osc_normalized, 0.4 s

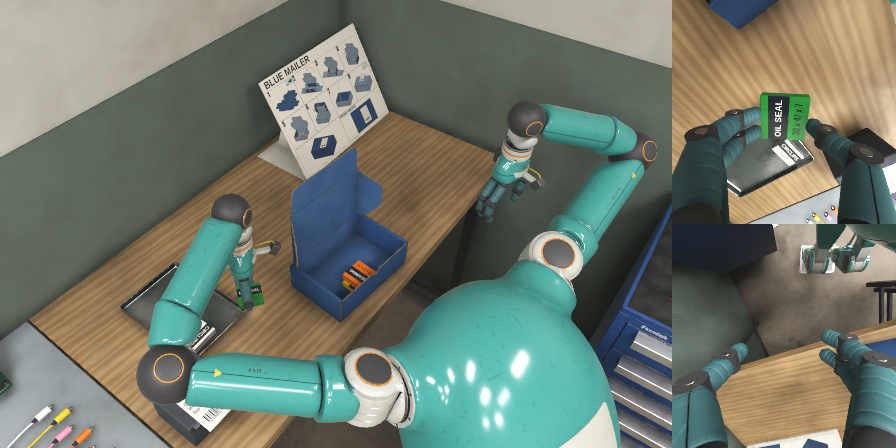R 276 -288 178, 1 0 -100, -2 100 0, 81, tips 0 -50 146, 12 48 147, -12 48 147. L 445 280 108, 0 0 -100, -94 35 0, 47, tips 0 32 145, 12 -32 147, -12 -32 146. Base. Camera -254 541 1053, 57 -40 -72, -58 -81 0

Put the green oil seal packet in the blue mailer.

[0.000, 0.000, 0.000, 0.000, 0.000, 0.000, -0.28, 0.000, 0.000, 0.000, 0.000, 0.000, 0.000, 0.000, 0.000, 0.000, -0.365, -0.296, 0.098, 0.005, -0.001, -0.716, 0.49, 0.000, 0.000, 0.000, 0.000, 0.000, 0.000, 0.000, 0.000, 0.000, 0.000, 0.000, 0.000]
